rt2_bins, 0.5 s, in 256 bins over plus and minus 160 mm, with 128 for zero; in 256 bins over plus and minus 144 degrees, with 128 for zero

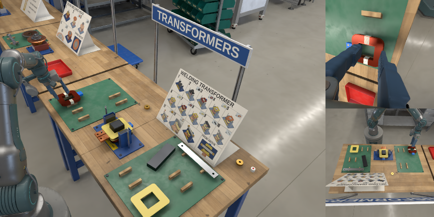R 351 552 76, 26 4 -96, -96 9 -26, 45. Base. Camera 124 -666 929, 48 61 -63, 81 -59 4

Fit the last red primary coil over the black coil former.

0 124 137 116 125 128 133 127 128 128 128
